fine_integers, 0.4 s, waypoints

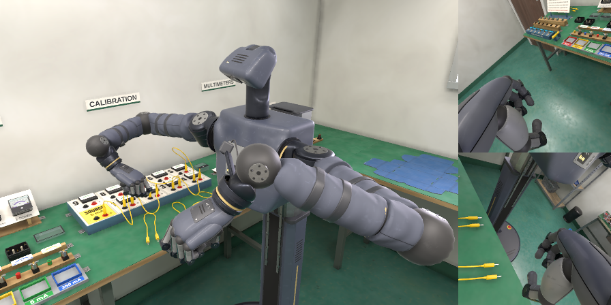R 327 -297 203, -4 1 -100, -56 83 3, 13, tips 18 27 106, 17 67 108, 7 44 75, -10 40 66, -21 39 60. L 472 243 371, -8 -20 -98, -92 38 0, 14, tips 17 -27 107, 17 -67 107, 6 -43 74, -10 -40 66, -21 -39 60. Base. Camera 751 664 776, -61 -69 -37, -75 66 0
32714,-29740,20271,9085,-29706,-329,1309,1759,2712,10610,1737,6680,10770,662,4361,7460,-992,4002,6566,-2144,3878,5966,47190,24269,37068,16465,-24572,1739,1359,1712,-2665,10656,1738,-6722,10744,608,-4326,7406,-971,-4031,6599,-2139,-3871,5979,0,0,0

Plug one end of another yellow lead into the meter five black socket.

30425,-30373,4486,13030,-28596,-85,1362,1751,2634,10612,1738,6685,10766,662,4363,7471,-997,4001,6566,-2052,3918,5938,47197,24264,37054,16463,-24573,1737,1314,1709,-2672,10655,1725,-6741,10710,662,-4339,7423,-975,-4041,6553,-2117,-3865,5981,-15,0,-1
